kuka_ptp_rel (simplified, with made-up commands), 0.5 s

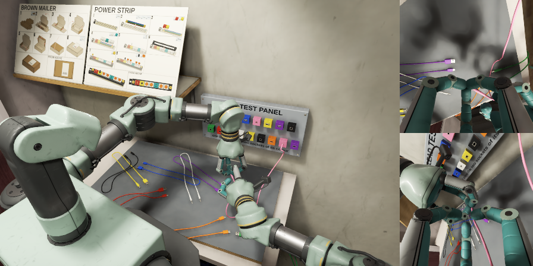R joints 71 45 -98 127 -2 -49 -78, 533 -31 151, 73 65 -21, -16 -14 -98, 19, tips 0 -17 133, 15 9 133, -16 9 133. L joints 98 7 -103 65 -102 97 -51, 569 -2 123, -7 -6 -100, 22 -97 5, 0, tips 0 8 132, 7 -4 132, -7 -5 132. Torso joints 326. Base. Camera -73 -357 799, 66 50 -56, 57 -82 -6

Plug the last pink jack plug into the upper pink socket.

R: PTP_REL {A1 -0.75, A2 -2.69, A3 -0.03, A4 -4.00, A5 -0.64, A6 1.14, A7 -0.23}
R: GRIP(19.2)
L: PTP_REL {A1 0.01, A2 0.02, A3 0.01, A4 0.07, A5 -0.01, A6 -0.01, A7 0.05}
L: GRIP(0.0)
